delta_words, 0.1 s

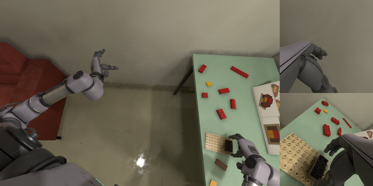R 520 785 -15, 2 100 0, 21 -1 98, 74, tips 15 2 124, 25 91 125, 5 91 125, -11 40 66, -27 38 59. L -163 585 419, 51 56 65, 65 25 -72, 96, tips 15 12 123, 26 -106 124, 5 -106 125, -16 -106 122, -40 -102 103. Base. Camera 832, 0 93 36, 100 0 0

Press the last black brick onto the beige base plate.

R right 31 up 18 away 1 cw 1 close 1t500500500i500500500m500500500r500500500l500499501 L right 0t500500500i500500500m500500500l500500500
